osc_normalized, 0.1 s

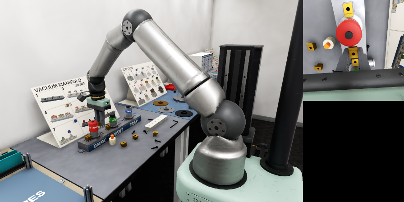R -51 -575 92, 0 1 -100, -3 -100 -1, 17. Base. Camera 582 109 494, -81 -50 -31, -53 85 -1

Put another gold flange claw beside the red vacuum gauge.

[0.015, -0.002, -0.055, 0.000, 0.000, 0.000, 0.99, 0.000, 0.000, 0.000]
